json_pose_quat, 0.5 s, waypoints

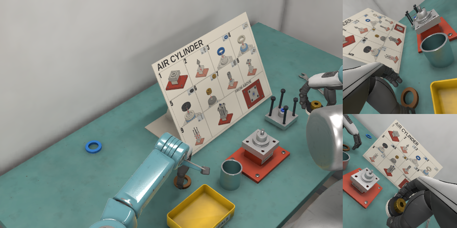R 465 -235 172, 0 0 -100, 98 22 0, 42, tips 15 18 125, 24 75 126, 6 75 125. L 553 140 34, 0 0 -100, -74 67 0, 62, tips 15 -8 124, 21 -86 125, 4 -86 125. Base. Camera -159 618 1005, 64 -40 -66, -52 -85 0
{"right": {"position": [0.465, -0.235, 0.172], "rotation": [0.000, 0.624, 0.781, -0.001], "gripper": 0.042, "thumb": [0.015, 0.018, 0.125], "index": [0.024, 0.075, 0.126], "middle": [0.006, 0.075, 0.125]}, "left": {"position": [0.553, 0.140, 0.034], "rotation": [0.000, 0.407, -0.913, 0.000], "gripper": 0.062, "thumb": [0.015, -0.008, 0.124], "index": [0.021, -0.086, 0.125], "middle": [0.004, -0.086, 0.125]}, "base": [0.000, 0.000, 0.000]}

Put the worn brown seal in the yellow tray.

{"right": {"position": [0.465, -0.235, 0.173], "gripper": 0.027, "thumb": [0.016, 0.032, 0.123], "index": [0.023, 0.069, 0.125], "middle": [0.006, 0.068, 0.124]}, "left": {"position": [0.553, 0.140, 0.012], "thumb": [0.015, -0.009, 0.124], "index": [0.021, -0.085, 0.125]}}
